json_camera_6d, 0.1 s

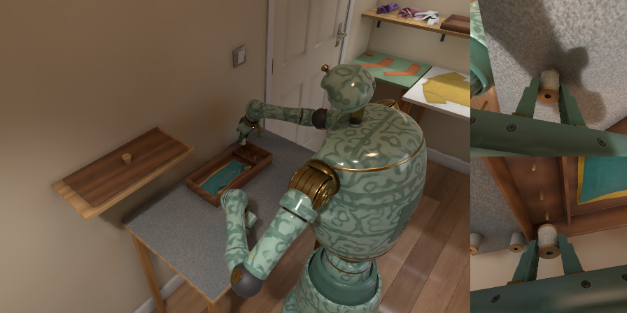R 38 -88 1696, -25 56 79, -66 49 -56, 29. L 49 273 1362, 25 59 77, -74 -40 54, 29. Base. Camera 1106, -3 -78 -63
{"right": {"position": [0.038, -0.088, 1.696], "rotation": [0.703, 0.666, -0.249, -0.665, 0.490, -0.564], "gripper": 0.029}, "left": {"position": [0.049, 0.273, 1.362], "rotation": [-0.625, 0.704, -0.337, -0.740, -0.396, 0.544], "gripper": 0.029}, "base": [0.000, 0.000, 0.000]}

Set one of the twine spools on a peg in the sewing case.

{"right": {"position": [0.038, -0.081, 1.701], "rotation": [0.704, 0.665, -0.250, -0.664, 0.492, -0.563], "gripper": 0.024}, "left": {"position": [0.049, 0.273, 1.362], "rotation": [-0.625, 0.704, -0.337, -0.740, -0.396, 0.544], "gripper": 0.024}, "base": [0.000, 0.000, 0.000]}
